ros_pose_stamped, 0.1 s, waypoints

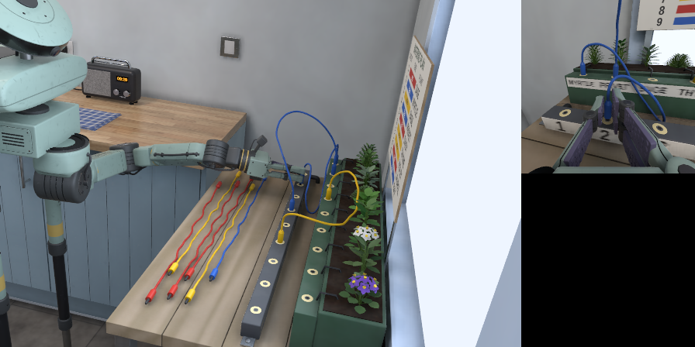R 804 274 73, 98 15 -14, 15 -99 0, 12. Base. Camera 849 -1045 628, -11 91 -40, 98 16 10
pose: {position: {x: 0.8036, y: 0.2737, z: 0.0731}, orientation: {x: -0.753, y: -0.058, z: -0.653, w: 0.050}}
gripper: {position: 0.0122}
base: {forward: 0.0000, left: 0.0000, turn_left: 0.000}

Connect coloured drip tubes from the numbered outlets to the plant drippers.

pose: {position: {x: 0.8035, y: 0.2742, z: 0.0682}, orientation: {x: -0.759, y: -0.059, z: -0.647, w: 0.052}}
gripper: {position: 0.0260}
base: {forward: 0.0006, left: -0.0003, turn_left: 0.000}
